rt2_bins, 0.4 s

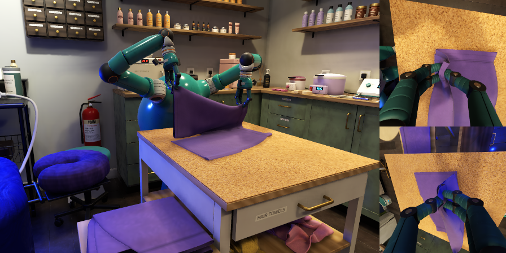R 418 -357 1019, 36 -8 -93, -91 19 -37, 0, tips 0 -7 143, 12 7 145, -12 7 145. L 495 56 914, -4 1 -100, 98 -21 -4, 2, tips 0 9 144, 12 -10 145, -12 -9 145. Base. Camera 1267 -1100 1102, -70 68 -22, 70 72 1

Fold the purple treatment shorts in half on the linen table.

0 153 123 103 132 147 128 255 128 128 128 128 128 128 128 128 128 143 125 116 129 138 128 255 128 128 128 128 128 128 128 129 128 128 128 128
